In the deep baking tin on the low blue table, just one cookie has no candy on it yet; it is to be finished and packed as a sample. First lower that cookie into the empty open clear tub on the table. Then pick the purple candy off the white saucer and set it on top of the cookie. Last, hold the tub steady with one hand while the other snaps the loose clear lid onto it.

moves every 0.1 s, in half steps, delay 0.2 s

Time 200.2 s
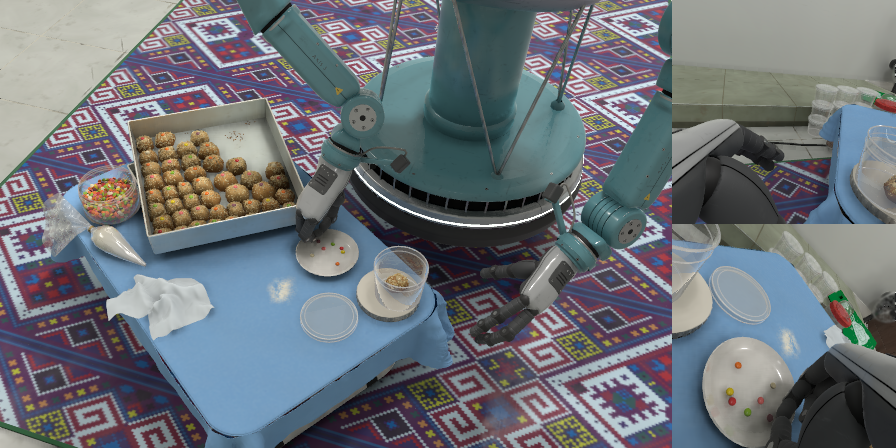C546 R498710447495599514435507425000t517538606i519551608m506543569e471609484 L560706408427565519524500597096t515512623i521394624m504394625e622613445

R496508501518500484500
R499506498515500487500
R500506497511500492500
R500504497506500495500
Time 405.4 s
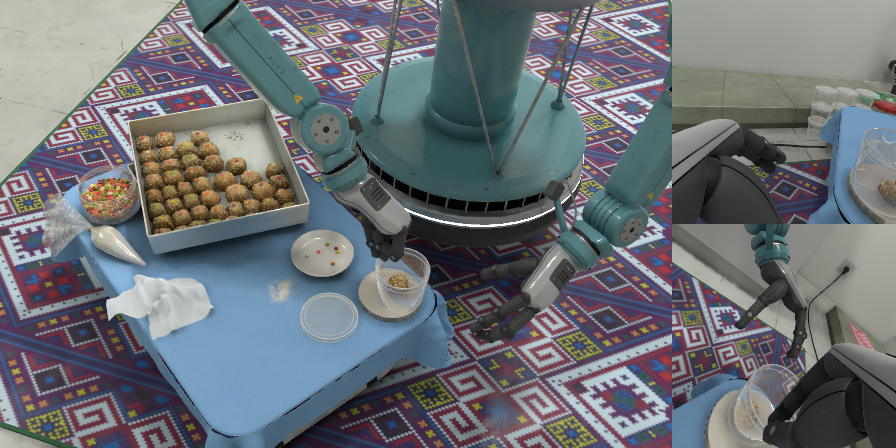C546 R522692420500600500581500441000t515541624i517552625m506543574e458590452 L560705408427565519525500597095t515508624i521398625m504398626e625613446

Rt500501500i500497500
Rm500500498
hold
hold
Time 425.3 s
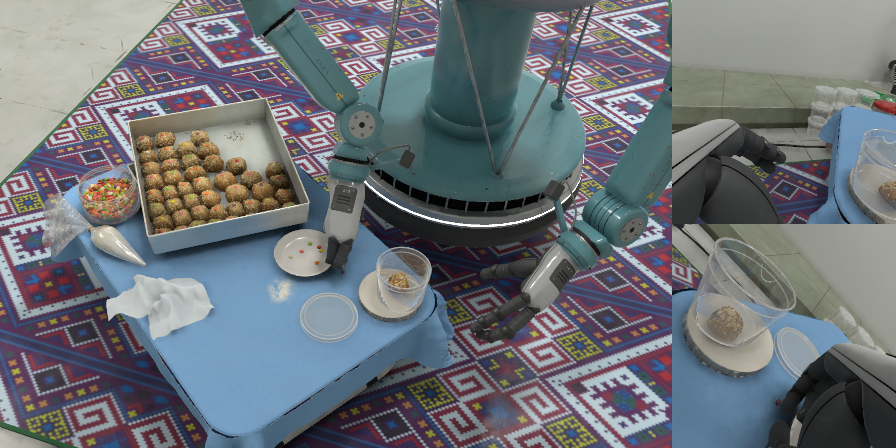C546 R508711433498600501469500405002t517534606i518560607m506543575e475610484 L560705408427565519525500597095t515508624i521398625m504398626e625613446

R497500485500520500500
R495502484500518500500
R494502485500514500500
R496502488500510500500
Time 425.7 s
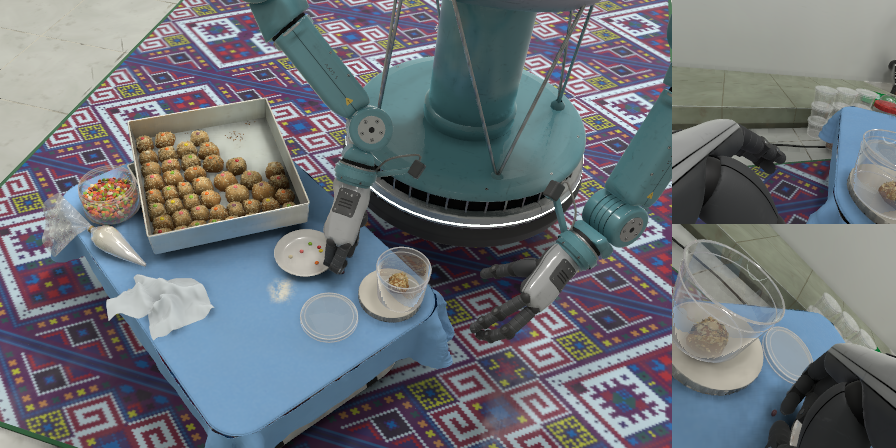C546 R508711431498600501456500410002t517534606i518560607m506543575e478611482 L560705408427565519525500597095t515508624i521398625m504398626e625613446

R499500491500506500500
R499500496
hold
hold
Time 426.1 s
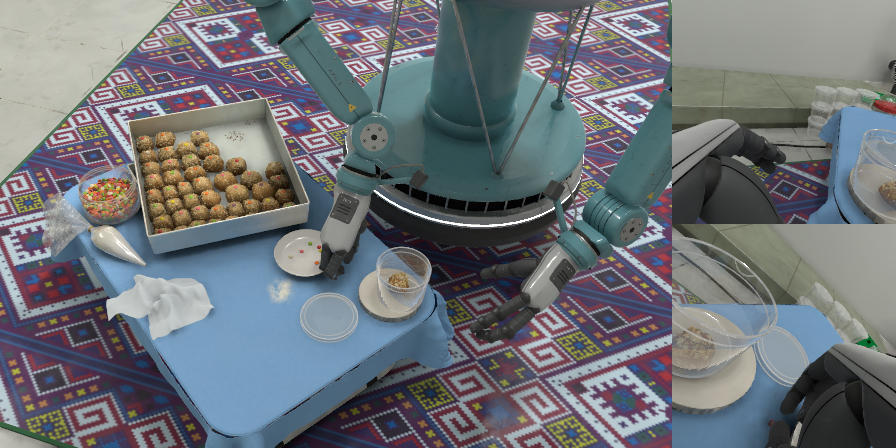C546 R507711428498600501450500413002t517534606i518560607m506543575e480612481 L561705408427565519525500597095t515508624i521398625m504398626e625613446

hold
R492502496501496502500
R485504489501490502500
R481506487500488500500
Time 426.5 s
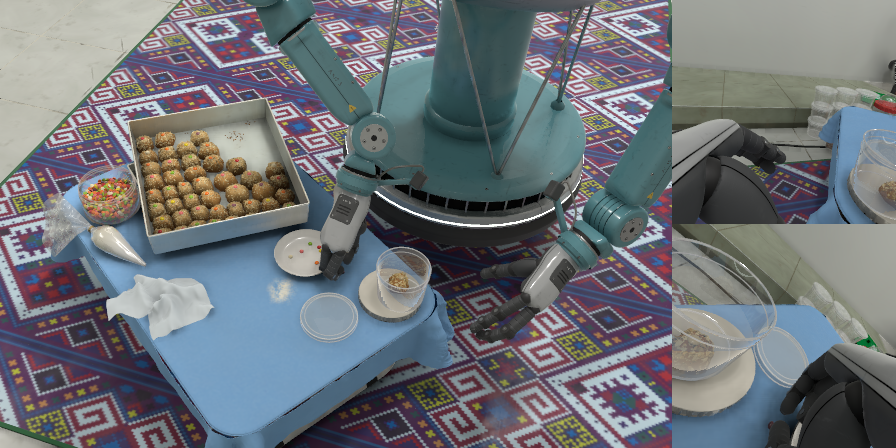C546 R507711428497600502451500413002t517534606i518560607m506543575e480611481 L561705408427565519525500597095t515508624i521398625m504398626e625613446

R483508490500490500500
R489510495
R495508496
R500506497
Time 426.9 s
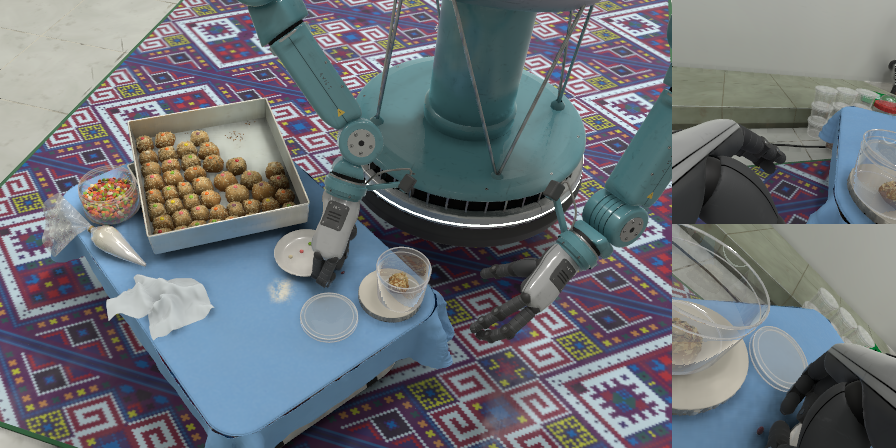C546 R503713426497600502457500410002t517534606i518560607m506543575e478611479 L561705408427565519525500597095t515508624i521398625m504398626e625613446

hold
R502502499
R502500499
R503500498
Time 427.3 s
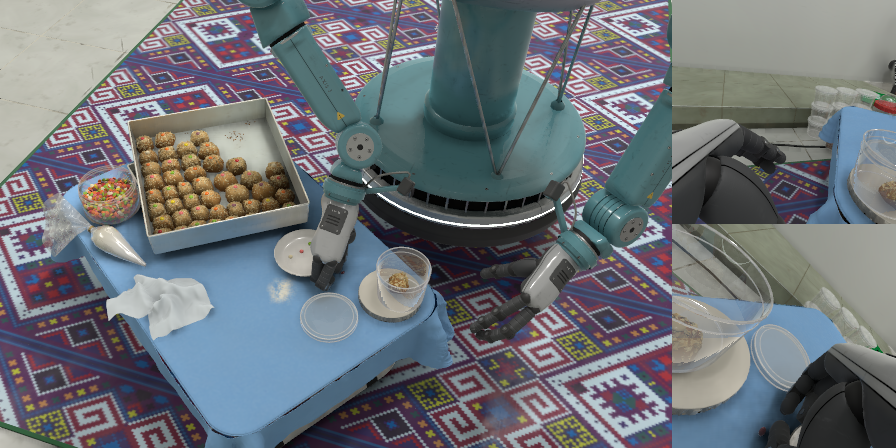C546 R503714425497600502457500410002t517534606i518560607m506543575e479611479 L560705408427565519525500597095t515508624i521398625m504398626e625613446

R503500498
R504500499
R506500498
R506500498
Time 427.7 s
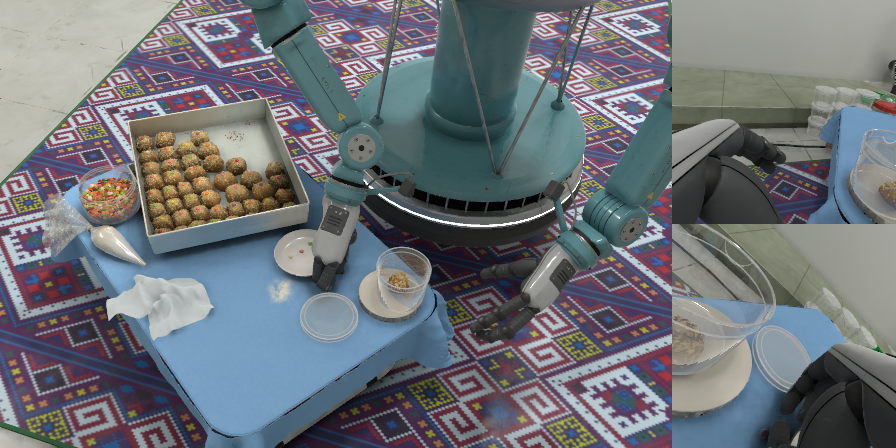C546 R504714425497600501457500410002t517534606i518560607m506543575e480611479 L560705408427565519525500597095t515508624i521398625m504398626e625613446

R505500496
R503500498
R503500498
R504500499
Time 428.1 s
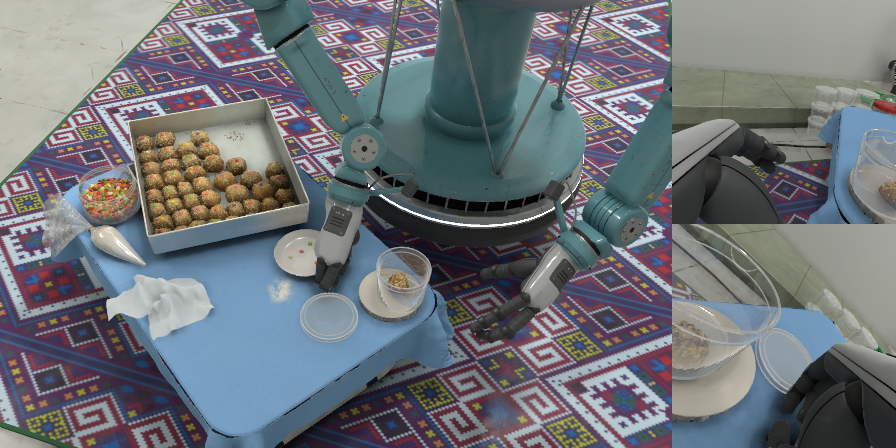C546 R505714425497600501457500410002t517534606i518560607m506543575e481611478 L560705408427565519525500597095t515508624i521398625m504398626e625613446

R504500499
R502498499
R502496499
R501494502
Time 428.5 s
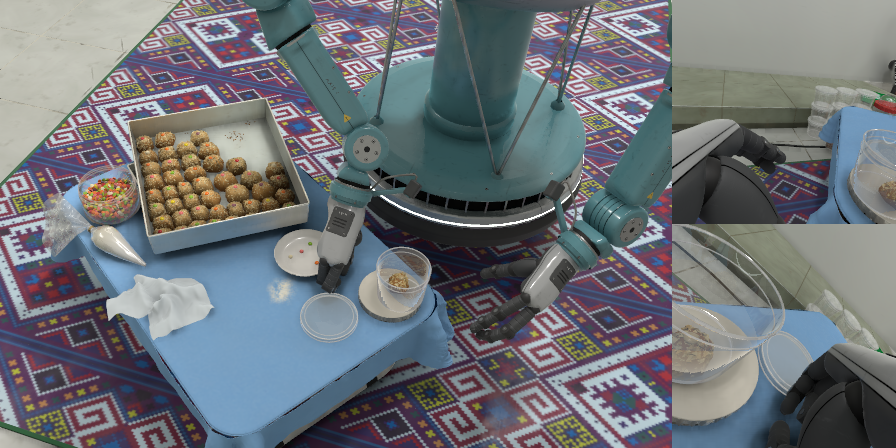C546 R506714424497600502457500410002t517534606i518560607m506543575e481611478 L560705408427565519525500597095t515508624i521398625m504398626e625613446

R504492505
R505492511
R507494512
R507496512
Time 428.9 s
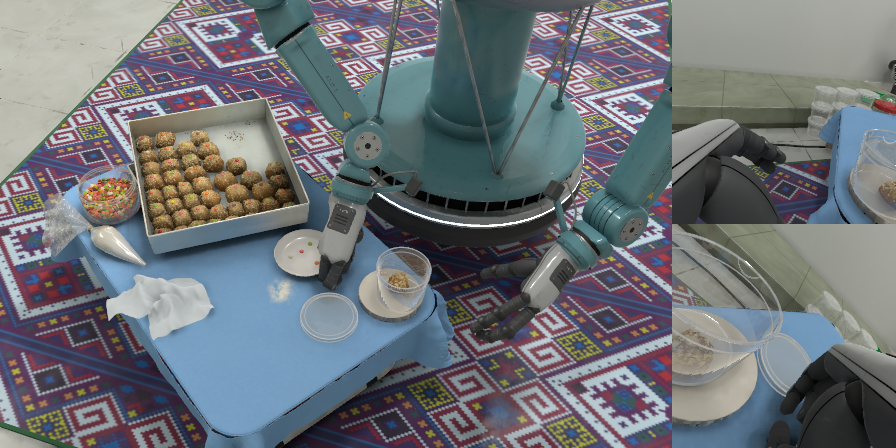C546 R507712425497600502457500410002t517534606i518560607m506543575e480611479 L561705408427565519525500597095t515508624i521398625m504398626e625613446

R505498511
hold
hold
hold
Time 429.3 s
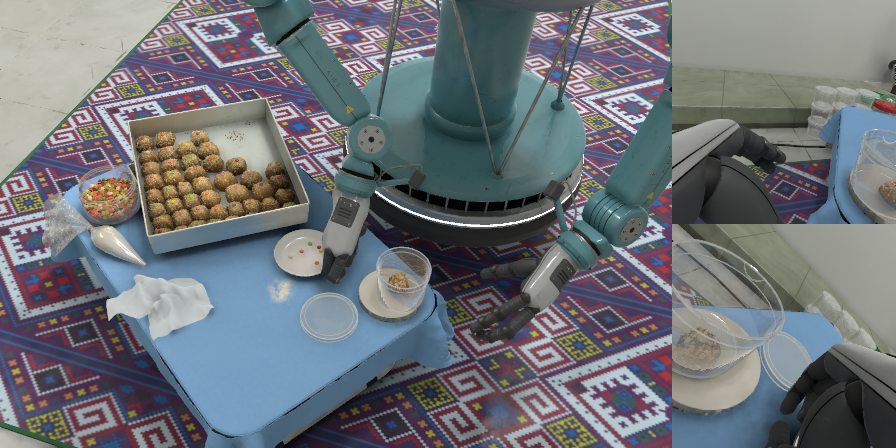C546 R508712427497600501457500410002t517534606i518560607m506543575e480611481 L560705408427565519525500597095t515508624i521398625m504398626e625613446

R495500504499498498500
R495502506
R495502506
R498500504
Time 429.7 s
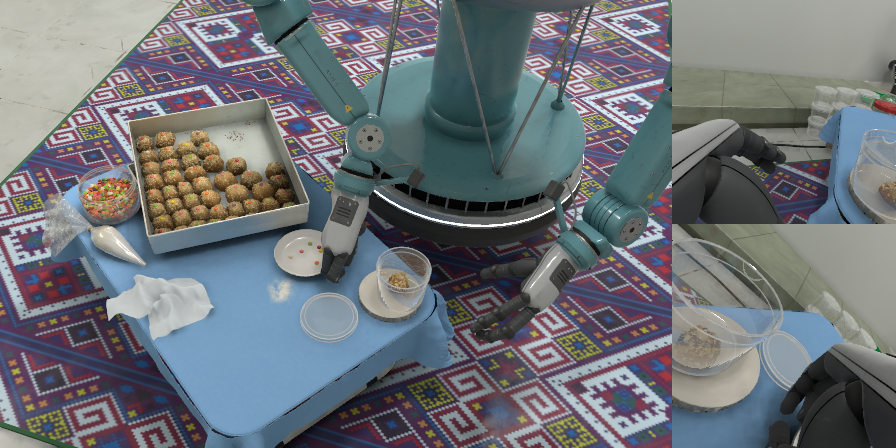C546 R507712428498600501458500409002t517534606i518560607m506543575e479611481 L560705408427565519525500597095t515508624i521398625m504398626e625613446

hold
hold
R500500500
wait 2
R494500495
R487502489
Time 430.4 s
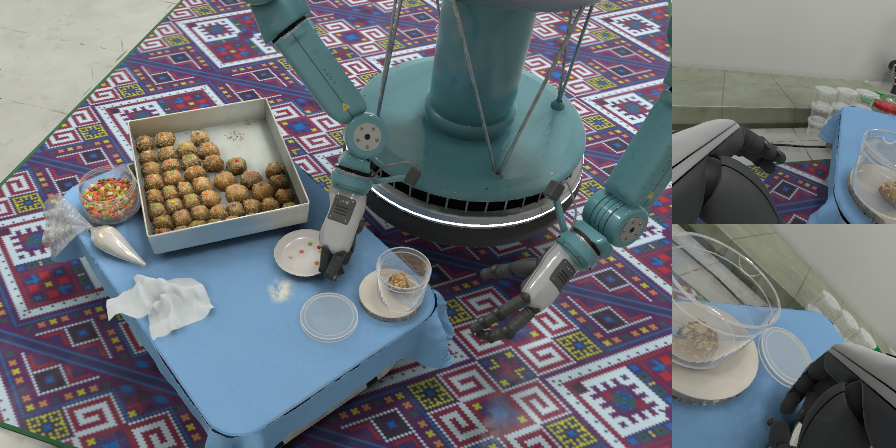C546 R507712429498600501458500409002t517534606i518560607m506543575e478611482 L560705408427565519525500597095t515508624i521398625m504398626e625613446

R485504486
R486508488
R491510491
R496508495
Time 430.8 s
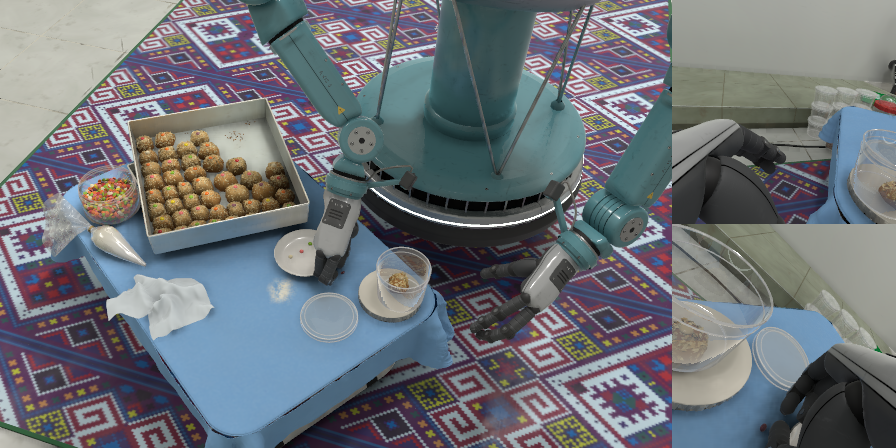C546 R504713426498600501458500409002t517534606i518560607m506543575e478611480 L560705408427565519525500597095t515508624i521398625m504398626e625613446

R499506498
R499504498
R502502499
R503500498
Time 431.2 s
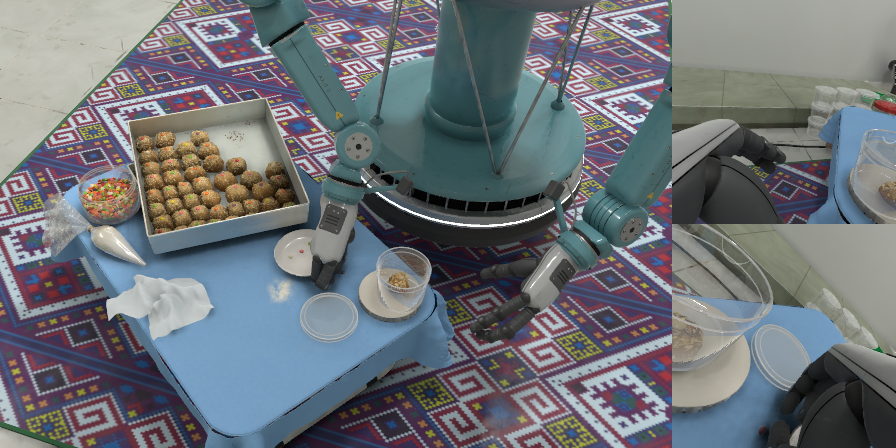C546 R503714426498600501458500409002t517534606i518560607m506543575e479611480 L560705408427565519525500597095t515508624i521398625m504398626e625613446

R504500499
R504500499
R504500499
R503500498
